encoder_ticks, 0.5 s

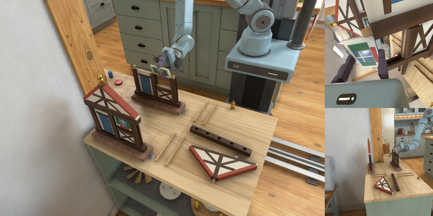R joints 62 46 30 126 -22 -57 -85, 558 -253 178, 95 0 -32, -32 0 -95, 58. Torso joints 476. Base. Camera 1226 212 716, -60 -44 -67, -52 85 -9
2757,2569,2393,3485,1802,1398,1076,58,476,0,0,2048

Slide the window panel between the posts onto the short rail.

2807,2696,2436,3484,1821,1149,1064,48,475,0,0,2048
